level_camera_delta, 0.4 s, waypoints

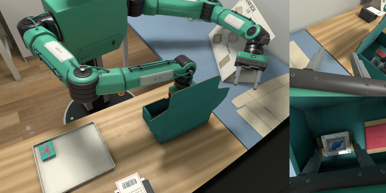R 167 758 623, 7 98 -16, -89 -1 -46, 73. L 389 604 613, -30 49 -82, -93 3 36, 59. Base. Camera 1585, 1 74 67, 100 -1 0

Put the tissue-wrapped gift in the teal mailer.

R498452500500499500500 L500500500500500500500 B500500500
